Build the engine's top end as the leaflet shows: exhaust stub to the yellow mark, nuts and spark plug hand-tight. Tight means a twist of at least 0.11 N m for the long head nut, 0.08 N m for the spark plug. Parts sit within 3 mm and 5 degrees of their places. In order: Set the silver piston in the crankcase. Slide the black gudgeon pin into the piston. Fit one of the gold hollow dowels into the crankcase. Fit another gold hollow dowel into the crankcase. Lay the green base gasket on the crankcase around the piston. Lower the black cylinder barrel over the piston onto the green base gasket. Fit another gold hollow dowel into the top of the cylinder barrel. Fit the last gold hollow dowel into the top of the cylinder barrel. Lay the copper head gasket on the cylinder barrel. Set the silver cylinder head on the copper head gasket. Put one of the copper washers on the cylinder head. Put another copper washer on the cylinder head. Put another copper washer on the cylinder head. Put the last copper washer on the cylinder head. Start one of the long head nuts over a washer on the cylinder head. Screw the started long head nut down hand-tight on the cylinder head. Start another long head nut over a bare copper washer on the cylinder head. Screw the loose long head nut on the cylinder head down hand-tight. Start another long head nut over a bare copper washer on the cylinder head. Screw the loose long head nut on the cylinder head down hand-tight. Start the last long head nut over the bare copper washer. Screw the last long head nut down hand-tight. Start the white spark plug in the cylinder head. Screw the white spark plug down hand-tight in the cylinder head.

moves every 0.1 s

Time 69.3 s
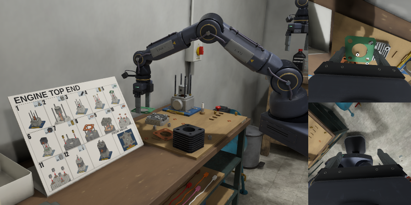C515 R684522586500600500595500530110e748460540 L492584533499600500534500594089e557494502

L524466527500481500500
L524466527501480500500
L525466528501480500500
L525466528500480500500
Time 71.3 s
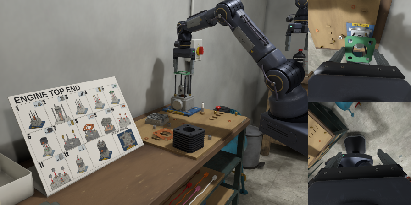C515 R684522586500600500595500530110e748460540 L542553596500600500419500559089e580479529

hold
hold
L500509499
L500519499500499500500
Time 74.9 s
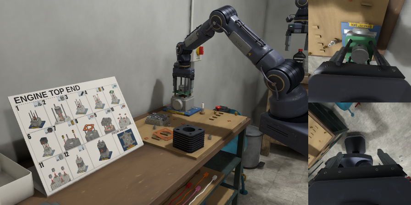C515 R684522586500600500595500530110e748460540 L542580596500600500419500558089e576486534

L500504499
L501504499e496504500
L501505499
L501505499
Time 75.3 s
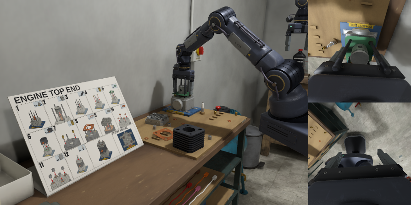C515 R684522586500600500595500530110e748460540 L542582596500600500419500558089e575487534

L501505499
L501505499
L501505499
L501505499
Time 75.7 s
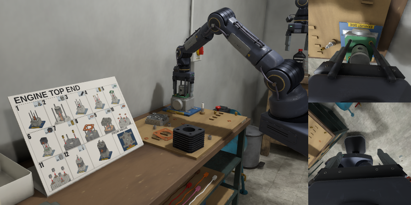C515 R684522586500600500595500530110e748460540 L542584596500600500418500558089e574488535

L501503499
hold
hold
L500500499500501500510
L500500499500501501509
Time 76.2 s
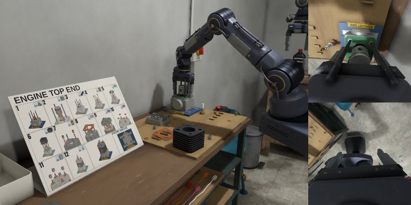C515 R684522586500600500595500530110e748460540 L542585596500600500419500559089e574489535

hold
hold
hold
hold
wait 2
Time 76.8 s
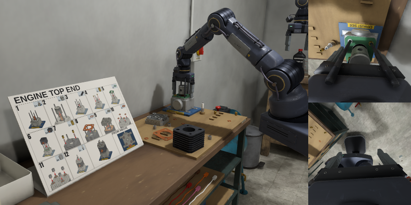C515 R684522586500600500595500530110e748460540 L542585596499600500419499559098e574488535

L501486500
L501472500
L501461500
L501456499
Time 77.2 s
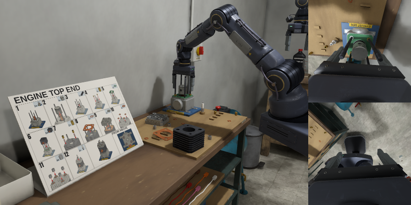C515 R684522586500600500595500530110e748460540 L542574596499600500419499559098e576485533

L501453499
L501454497
L501456491
L500458483500500500510
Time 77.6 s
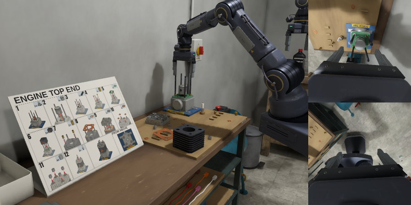C515 R684522586500600500595500530110e748460540 L542555594499600500419499559098e580479528

L499466469
L499474457500501499500
L498486448500502499500
L498496445499503500500
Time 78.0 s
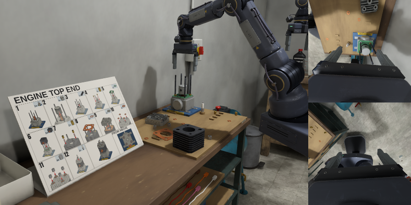C515 R684522586500600500595500530110e748460540 L541547576500600501420499560108e584471514

L498504445
L498508446500502500500
L497512445500502500500
L498515446500502500500
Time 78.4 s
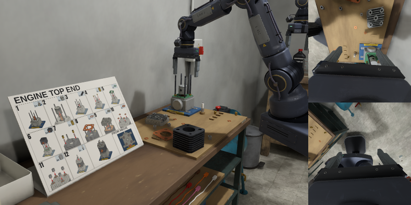C515 R684522586500600500595500530110e748460540 L540551553499600500422499563108e589465500

L498518446
L498519449500502500500
L498522447
L498522448499502500500
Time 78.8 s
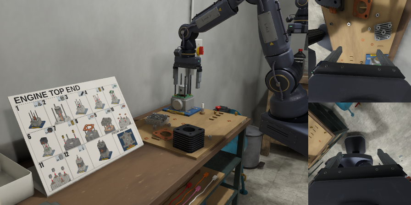C515 R684522586500600500595500530110e748460540 L539560532499600500424499565108e594463492

L498521449499502500500
L498521448500502500500
L498522448500502500500
L498521449500502500500
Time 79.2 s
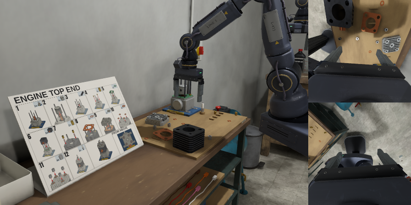C515 R684522586500600500595500530110e748460540 L538569511499600500426499567108e597462489

L498521449500502500500
L498521449500502500500
L498522449500502500500
L498521451500502500500
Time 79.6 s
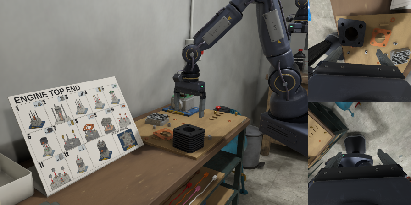C515 R684522586500600500595500530110e748460540 L538578490500600501427499569108e594463489

L499516462499502500500
L499511472
L500505485
hold
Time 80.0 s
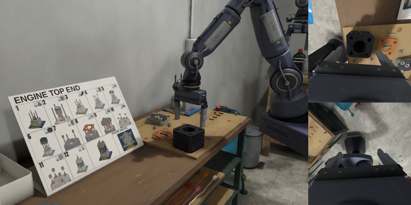C515 R684522586500600500595500530110e748460540 L537582480500600500428500570108e589465490

hold
hold
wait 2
L500500500
hold
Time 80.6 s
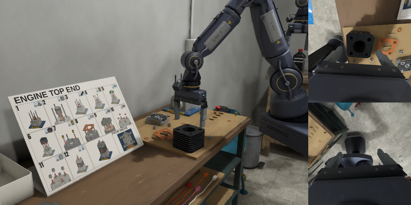C515 R684522586500600500595500530110e748460540 L537582480500600500428500570108e589465490

hold
hold
L501507500e495502497
L501514500e489506498
